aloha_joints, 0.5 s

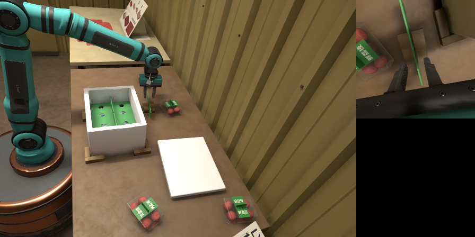R joints -4 3 110 0 67 -84, 663 42 74, 0 0 -100, -100 4 0, 34. Base. Camera 466 -950 810, 28 71 -65, 96 -23 15
[-0.069, 0.055, 1.914, 0.001, 1.171, -1.460, 0.31, 0.000, 0.000, 0.000]

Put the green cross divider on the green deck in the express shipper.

[-0.069, 0.072, 1.954, 0.001, 1.112, -1.460, 0.31, 0.000, 0.000, 0.000]
